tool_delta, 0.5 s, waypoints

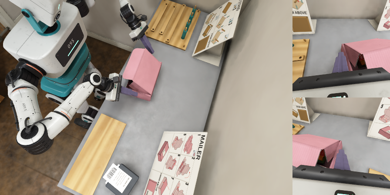R -21 842 364, 69 72 8, -10 20 -98, 0. L 74 846 652, 55 71 -43, -43 -20 -88, 0. Base. Camera 959, 5 92 38, 100 -5 0

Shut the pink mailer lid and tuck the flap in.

R487450396505466526500 L565520496493462478501 B500500500
